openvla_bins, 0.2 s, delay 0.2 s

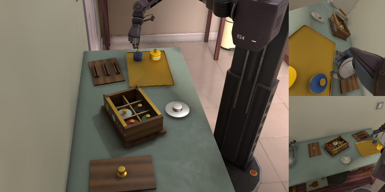R -41 -281 1636, -2 79 62, -25 60 -76, 23, tips 13 22 105, 20 57 106, 5 57 106, -8 34 55, -18 33 50. Base. Camera 914, 1 -78 -62

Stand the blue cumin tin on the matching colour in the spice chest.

129 126 133 128 129 127 72 128 128 128 128 128 128 128 128 128 128 128 128 128 128 128 128 128 128
